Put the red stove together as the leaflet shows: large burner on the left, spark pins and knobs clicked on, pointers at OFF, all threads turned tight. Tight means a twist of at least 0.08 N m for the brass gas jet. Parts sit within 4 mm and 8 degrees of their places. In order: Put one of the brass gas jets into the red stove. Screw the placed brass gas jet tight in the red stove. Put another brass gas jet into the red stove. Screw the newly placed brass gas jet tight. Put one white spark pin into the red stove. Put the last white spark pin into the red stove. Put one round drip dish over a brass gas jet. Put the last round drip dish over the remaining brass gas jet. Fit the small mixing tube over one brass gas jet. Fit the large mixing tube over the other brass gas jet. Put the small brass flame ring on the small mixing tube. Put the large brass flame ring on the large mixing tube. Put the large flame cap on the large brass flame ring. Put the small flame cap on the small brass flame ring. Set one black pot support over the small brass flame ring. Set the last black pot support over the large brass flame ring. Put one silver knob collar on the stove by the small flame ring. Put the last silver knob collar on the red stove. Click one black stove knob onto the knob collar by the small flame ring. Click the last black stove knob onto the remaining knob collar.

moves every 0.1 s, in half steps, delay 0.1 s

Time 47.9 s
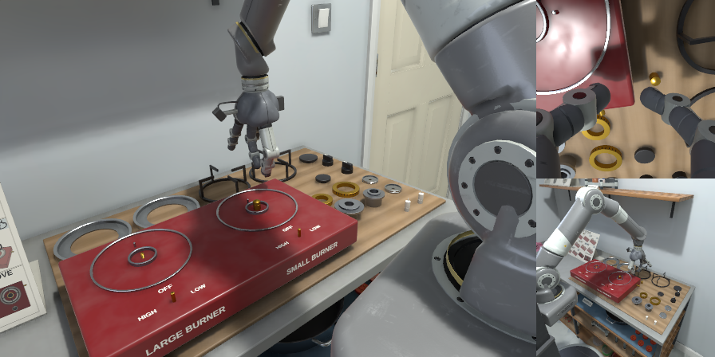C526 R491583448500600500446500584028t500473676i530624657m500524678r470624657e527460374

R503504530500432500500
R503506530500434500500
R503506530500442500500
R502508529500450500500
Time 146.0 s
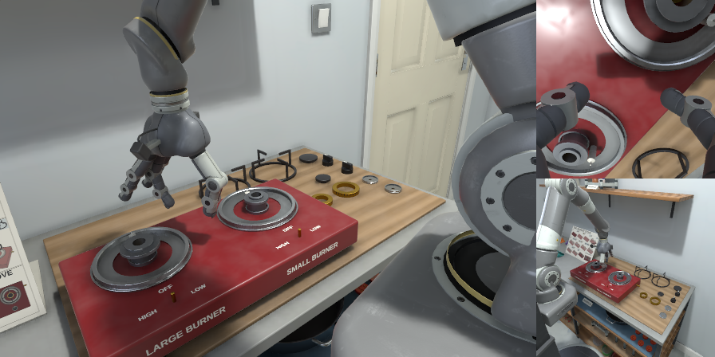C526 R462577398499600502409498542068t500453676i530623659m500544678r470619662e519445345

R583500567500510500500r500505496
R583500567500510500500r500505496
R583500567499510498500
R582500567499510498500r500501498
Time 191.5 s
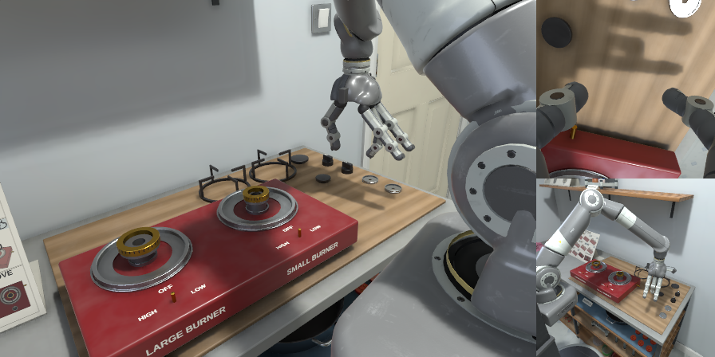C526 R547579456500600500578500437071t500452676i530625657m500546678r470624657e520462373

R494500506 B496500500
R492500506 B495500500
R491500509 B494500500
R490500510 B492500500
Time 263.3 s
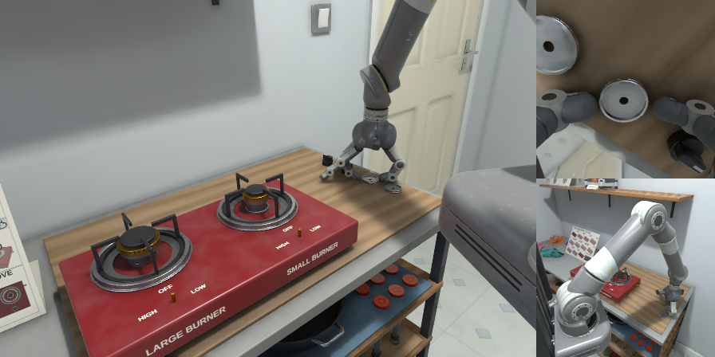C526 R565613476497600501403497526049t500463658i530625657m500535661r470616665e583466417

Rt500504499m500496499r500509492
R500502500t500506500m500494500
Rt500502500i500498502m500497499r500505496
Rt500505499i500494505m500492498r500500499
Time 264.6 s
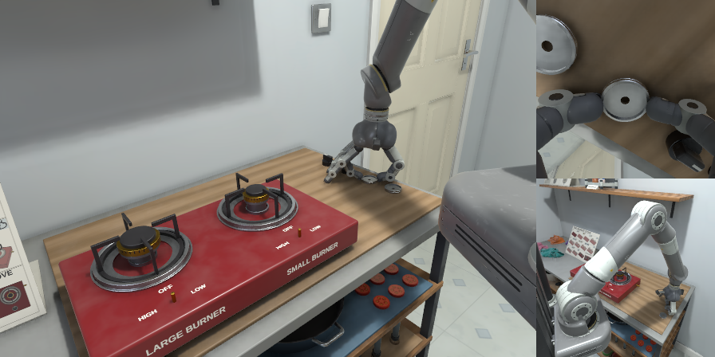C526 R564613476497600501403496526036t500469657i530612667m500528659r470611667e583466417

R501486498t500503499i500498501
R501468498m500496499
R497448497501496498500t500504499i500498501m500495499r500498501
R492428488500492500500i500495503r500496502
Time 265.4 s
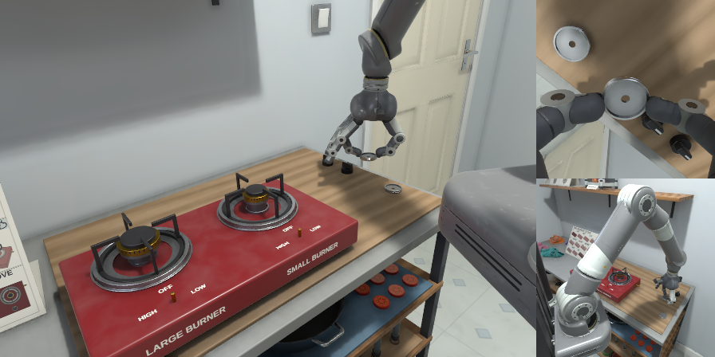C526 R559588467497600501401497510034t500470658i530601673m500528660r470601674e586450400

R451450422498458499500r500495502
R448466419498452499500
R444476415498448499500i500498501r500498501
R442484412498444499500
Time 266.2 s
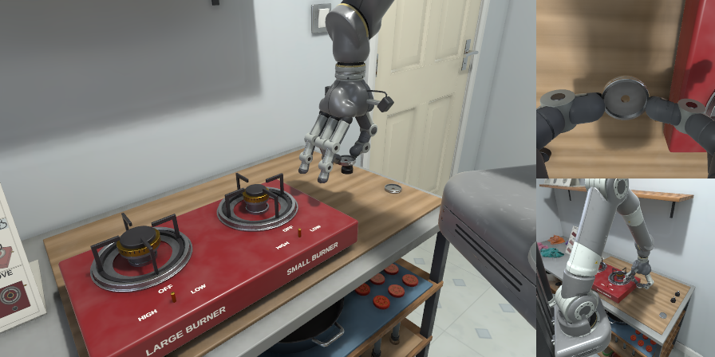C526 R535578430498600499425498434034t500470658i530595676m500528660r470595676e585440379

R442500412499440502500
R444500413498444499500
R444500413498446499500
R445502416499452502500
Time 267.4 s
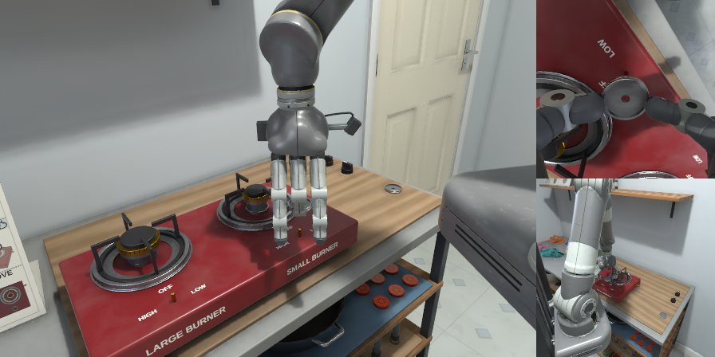C526 R508579388500600498495498400034t500470658i530595676m500528660r470595676e576440372

hold
hold
hold
R500506500
R500514500499500502500
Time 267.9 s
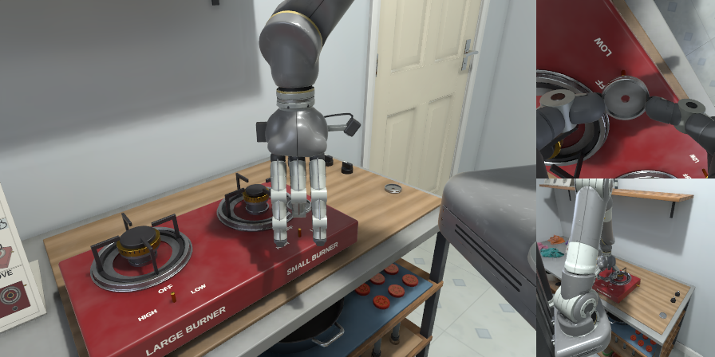C526 R508579388499600497495497400034t500470658i530595676m500528660r470595676e576440373

R500522500499500504500
R499526502497500503500
R499526502
R500526500499500502500
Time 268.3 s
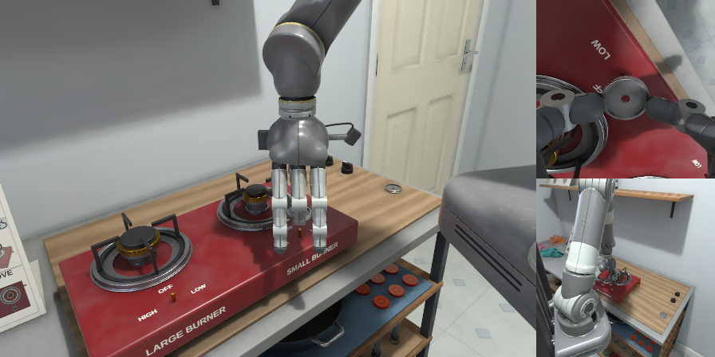C526 R508584388498600495495495400034t500470658i530595676m500528660r470595676e573442376

R501526498
R502526501
R501524503
R500522500
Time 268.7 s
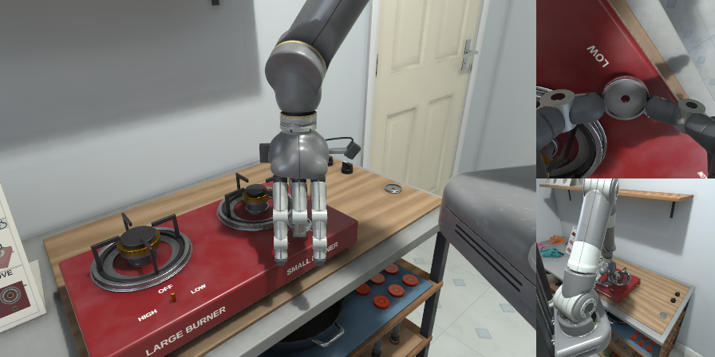C526 R508590388497600495495495400034t500470658i530595676m500528660r470595676e570444379

R501518498
R500514500
R500510500
R500506500
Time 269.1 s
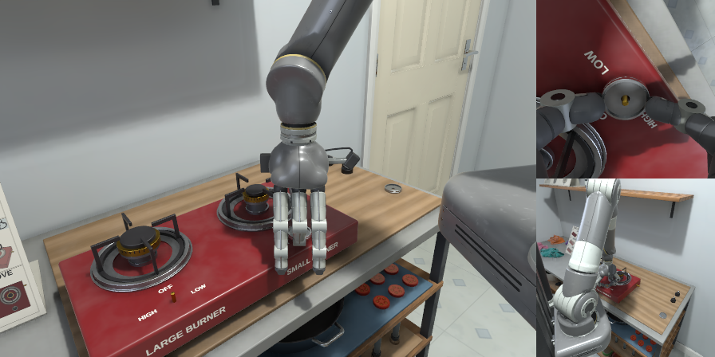C526 R508594388497600495495495400034t500470658i530595676m500528660r470595676e568446381

hold
hold
Rt500503499m500495498
R500498500t500499500m500499500
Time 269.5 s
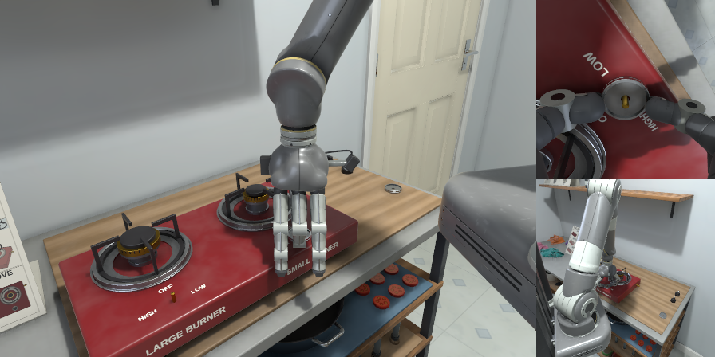C526 R508594388497600495495495400035t500470658i530595676m500528660r470595676e568446381

R500496500t500498500m500502500
R500494500t500497500m500503500
R502484501t500496500i500502499m500505500r500502499
R505474504t500494501i500515492m500506501r500515492
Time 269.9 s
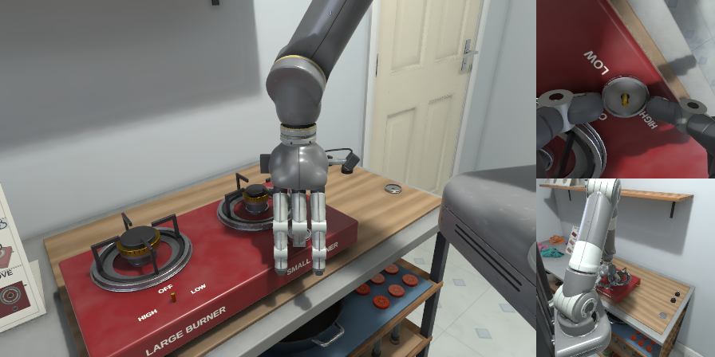C526 R508593388497600495495495400039t500468658i530595676m500530660r470596676e569445380

R519476518500502500500i500517491r500520489
R533482535500504500500i500517490r500520488
R555490556500508500500i500515490r500516489
R568496572500510500500i500513490m500501500r500510492
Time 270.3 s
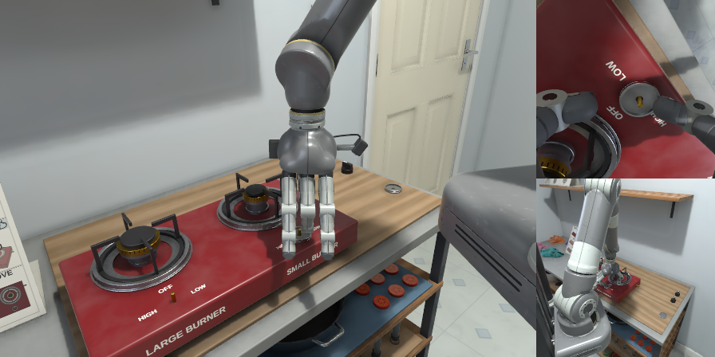C526 R515588396497600496492495400048t500463659i530614665m500534661r470618663e576442379

R575500577501512498500i500510492r500506494
R574500579501514498500r500504497
R574498579501514498500r500503497e529496509
R576500580501514498500r500504496e524498510
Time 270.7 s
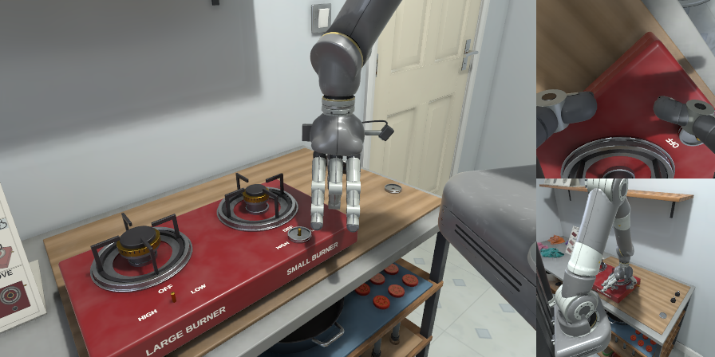C526 R532588413497600496482495402049t500463659i530624658m500535661r470623659e584441382

R574500579501516498500i500501499r500502498e524502516
R572500578501516498500e526504521
R574502579503516497500
R575504577503516497500
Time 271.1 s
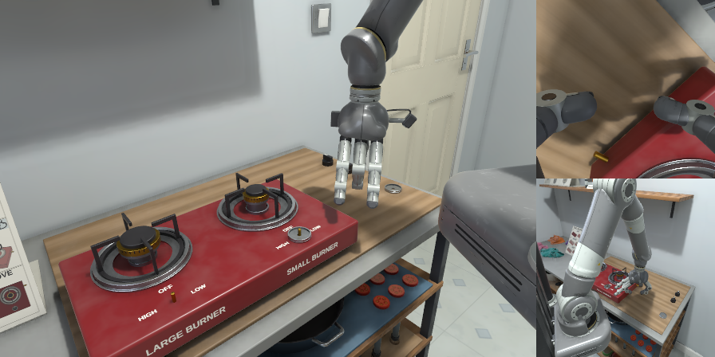C526 R549589431497600497470496405049t500463659i530624657m500535661r470625657e590442387

R572506578501516498500
R574510579501514498500
R571516576501512498500
R567520570501512498500
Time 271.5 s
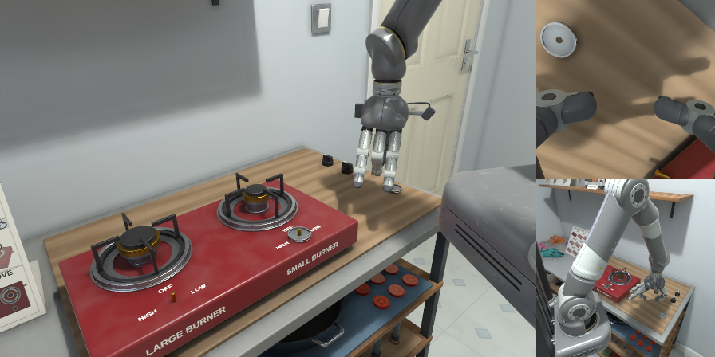C526 R565591449498600497460496409049t500463659i530624657m500535661r470625657e596446395

R556526559503508499500
R545530548503506499500
R530532532
R519532518501502498500
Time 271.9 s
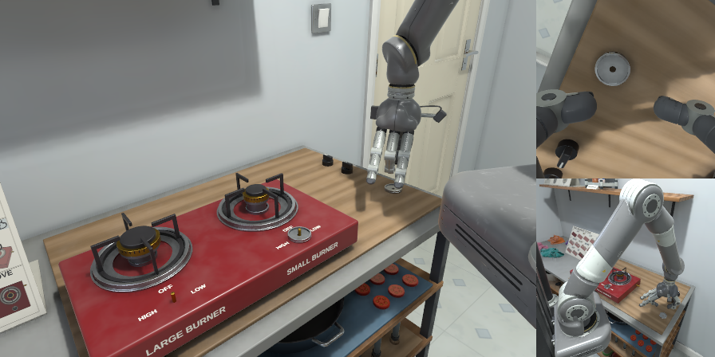C526 R575597459498600497455497411049t500463659i530624657m500535661r470625657e599451404

R507524509
R501514503
hold
hold
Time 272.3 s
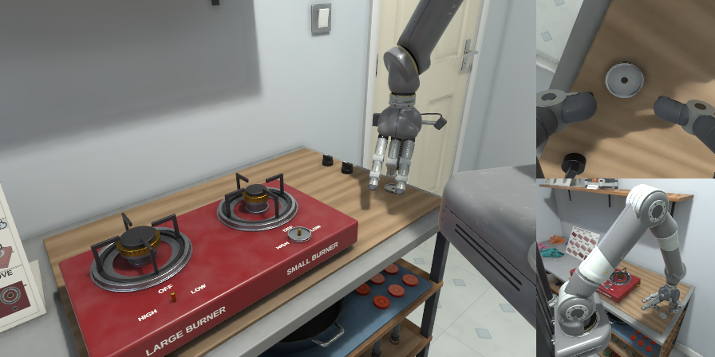C526 R576601461499600497455497411049t500463659i530624657m500535661r470625657e599453407

hold
R498510499
R498522499
R498534499
R498542499
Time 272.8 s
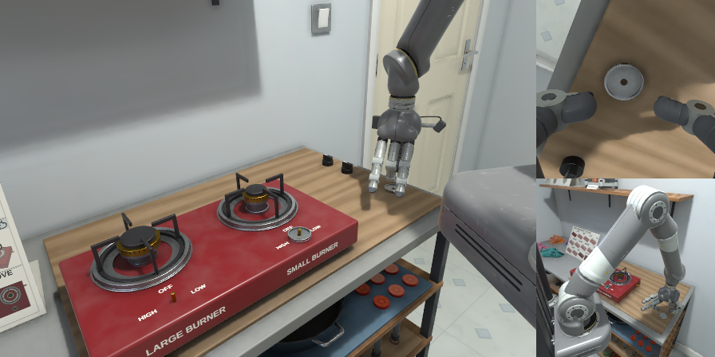C526 R576604461499600497455497411049t500463659i530624657m500535661r470625657e598456410

R498540499
R500530500
R501518498
R500508500
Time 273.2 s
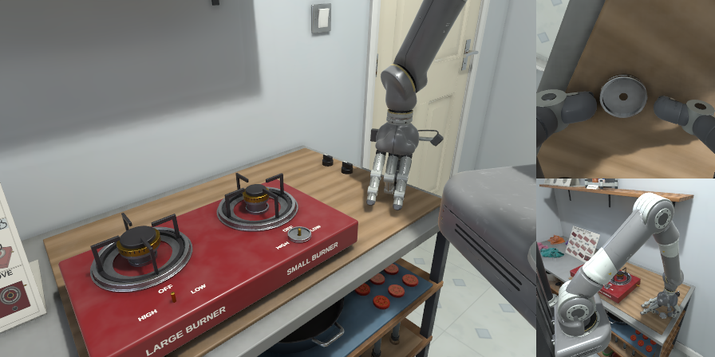C526 R576612460499600497455497411049t500463659i530624657m500535661r470625657e597460414

R500504500
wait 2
Rt500504500m500496499
Rt500506500m500493499
Rt500502500i500499501m500497499r500498502
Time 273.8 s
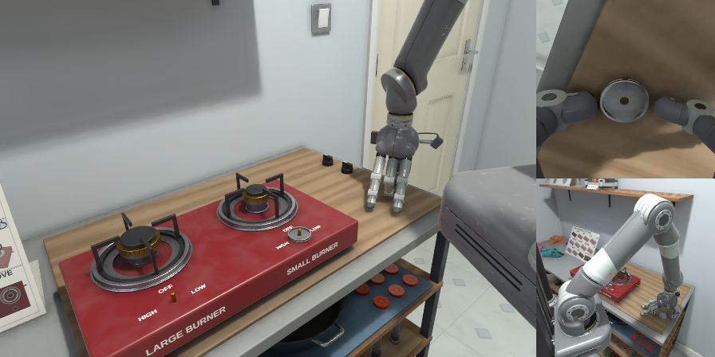C526 R576613461499600498455498411046t500464658i530624657m500534661r470625657e597460414

Rt500503499i500494505m500495498r500493506
Rt500506498i500493506m500491497
Ri500492506m500493497r500492506
Rt500504499i500492506m500496499r500492506
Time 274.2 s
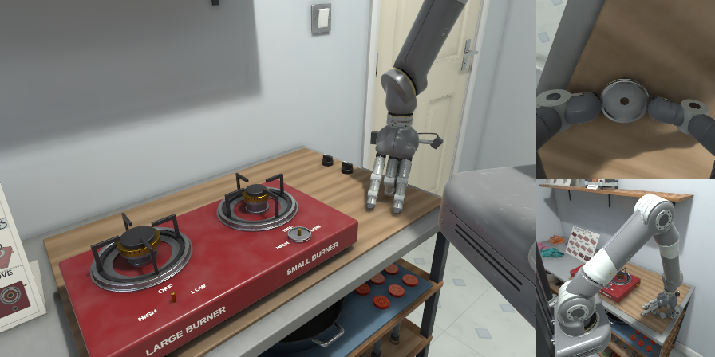C526 R576613460499600498455497411038t500468657i530619661m500528659r470619662e597460414

Ri500492506r500492506
Ri500493505r500492505
Ri500493505
hold
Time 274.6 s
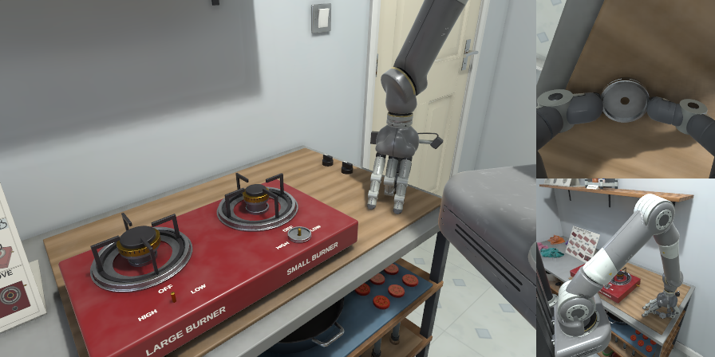C526 R575613460499600497455497411037t500468657i530613666m500529659r470612667e598460414

R502502501
R502496501
R501486503
R500466500t500503499i500498501m500496499
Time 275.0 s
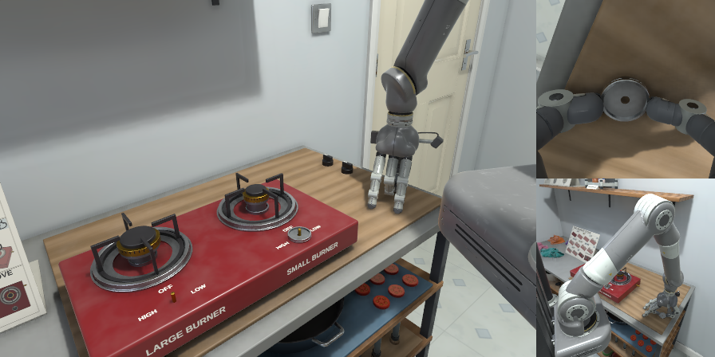C526 R576612460499600497455496411036t500469657i530609669m500528659r470609668e598459413

R497446497t500504499i500498501m500495499r500497502
R491428490i500496502m500494498r500495503e499458450
R483416484500498500500t500505499i500494503m500493498r500494504e495454438
R470412473i500493504m500492497r500493504
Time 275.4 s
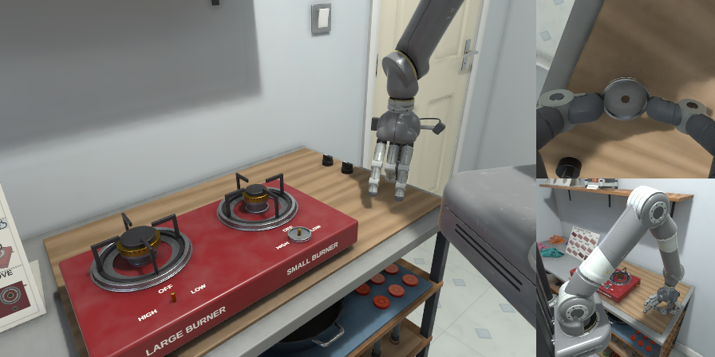C526 R574599459499600498455497411035t500469658i530606671m500528660r470605671e598450402

R458416460500496500500i500492504r500493504
R447430451t500505498i500493503r500493503
R437442442498496499500i500495502
R431458436498494499500
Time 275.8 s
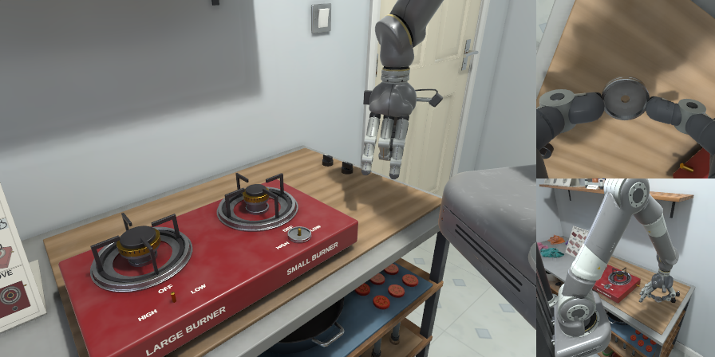C526 R564581449499600498457498410035t500469658i530597675m500528660r470597675e596442386

R428468432498492499500
R424478431497492501500i500499501r500499501
R422486430499492502500
R425494429500492500500
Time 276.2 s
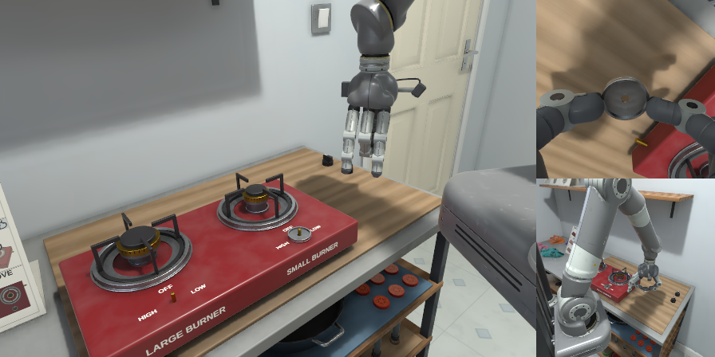C526 R547575434499600498462498407035t500469658i530595676m500528660r470596676e592438377

R425496429500490500500
R423498428497490501500
R423500428497490501500
R423500428499490502500
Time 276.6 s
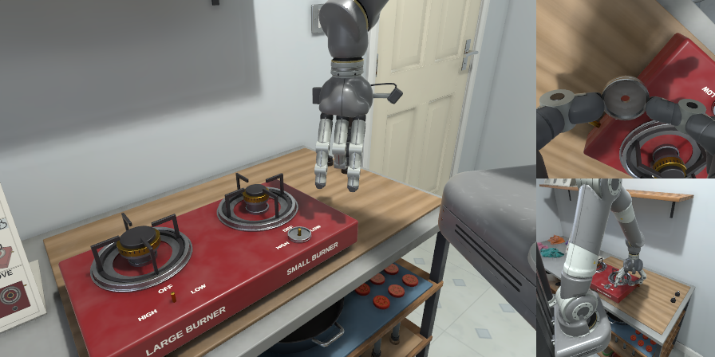C526 R530574418500600498469498405035t500469658i530595676m500528660r470595676e587438374

R423500428499490502500
R423500428500490500500
R422500430500492500500
R423500428499492502500
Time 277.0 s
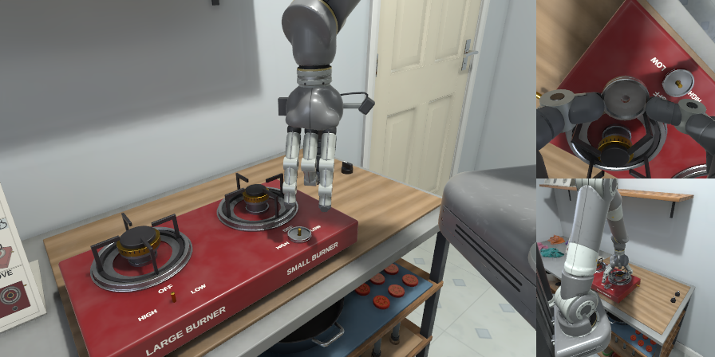C526 R513574402500600498476498403035t500469658i530595676m500528660r470595676e580439374

R423500428499490502500
R423500428497490501500
R422500430499490502500
R423500428499492502500
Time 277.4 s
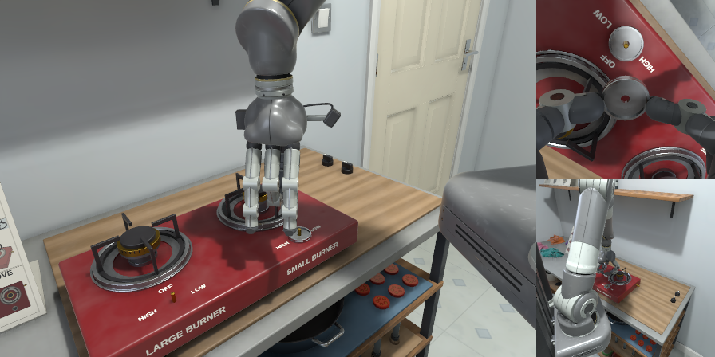C526 R496574386500600498483498401035t500469658i530595676m500528660r470595676e570443375

R424500426500492500500
R425502429500492500500e444522490
R425502429499492502500
R426504432499492502500
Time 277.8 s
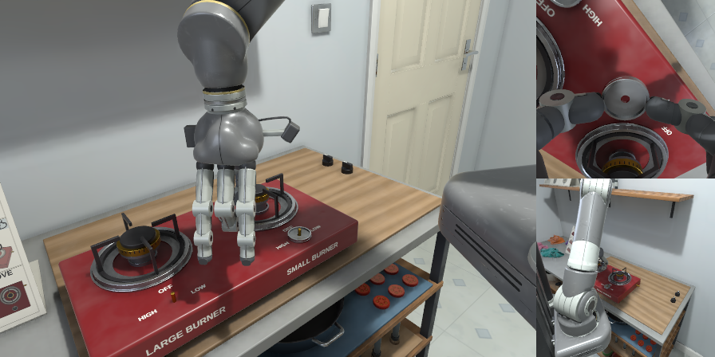C526 R479575370500600498489498401035t500469658i530595676m500528660r470595676e557448374

R429506435499494502500
R437508442499496502500
R448508451
R463510464499498502500
